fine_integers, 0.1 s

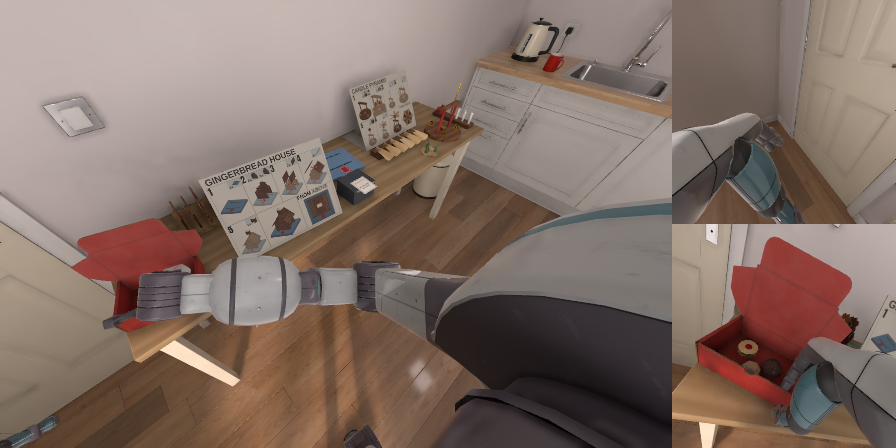R 614 122 848, 2 11 -99, 98 -18 0, 12, tips 21 36 153, 23 81 155, 9 55 93. L 482 462 897, 53 -12 -84, -13 -99 5, 119, tips 21 14 152, 30 -130 154, 6 -130 154. Base. Camera 135 -45 1507, 53 -38 -76, -58 -81 0
61400,12232,84763,-23536,-19628,-1279,1183,2117,3558,15307,2338,8092,15495,888,5471,9315,48191,46220,89725,29266,-1741,8498,11900,2141,1354,15193,2991,-12964,15358,579,-13016,15447,0,0,0

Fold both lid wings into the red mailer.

60222,12468,84763,-23886,-19223,-1299,1174,2095,3587,15320,2318,7997,15534,887,5474,9328,48203,46219,89729,29269,-1740,8498,11900,2134,1348,15195,2994,-12955,15362,578,-13005,15450,3,-10,0
